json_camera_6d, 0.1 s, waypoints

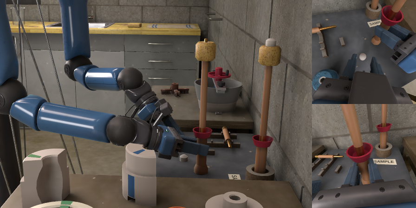R 122 116 1091, 94 22 26, 20 27 -94, 25. L 56 101 1185, 60 78 -19, -54 22 -81, 39. Base. Camera 1244, 1 -96 -28
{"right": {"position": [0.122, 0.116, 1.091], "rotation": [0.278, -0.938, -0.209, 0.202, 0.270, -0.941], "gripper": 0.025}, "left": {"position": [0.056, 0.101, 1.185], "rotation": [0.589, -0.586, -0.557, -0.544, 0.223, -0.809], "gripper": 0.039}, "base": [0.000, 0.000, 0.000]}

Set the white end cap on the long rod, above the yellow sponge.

{"right": {"position": [0.121, 0.119, 1.092], "rotation": [0.280, -0.937, -0.210, 0.203, 0.271, -0.941], "gripper": 0.000}, "left": {"position": [0.056, 0.111, 1.188], "rotation": [0.582, -0.581, -0.569, -0.552, 0.231, -0.801], "gripper": 0.039}, "base": [0.000, 0.000, 0.000]}
